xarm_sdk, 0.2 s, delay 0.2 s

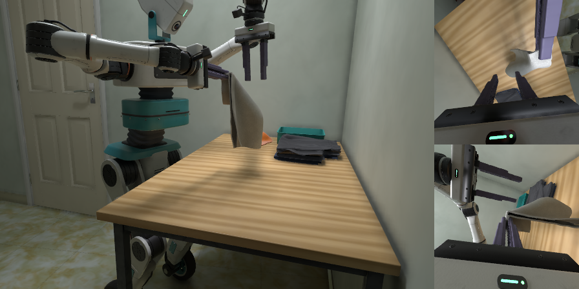R 406 -15 1136, 4 99 -14, 17 -15 -97, 6. L 498 40 1132, 8 0 -100, -100 0 -8, 50. Base. Camera 997 -857 1120, -58 79 -22, 80 59 2
right.set_servo_cartesian([406.0, -14.9, 1136.1, -98.4, -9.9, -0.6])
right.set_gripper_position(41)
left.set_servo_cartesian([497.6, 39.8, 1131.7, -175.2, 0.0, -90.0])
left.set_gripper_position(332)
base.move(0.0, 0.0, 0.0)

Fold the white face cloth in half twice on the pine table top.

right.set_gripper_position(43)
left.set_servo_cartesian([498.9, 53.7, 1143.1, -176.3, -4.1, -90.0])
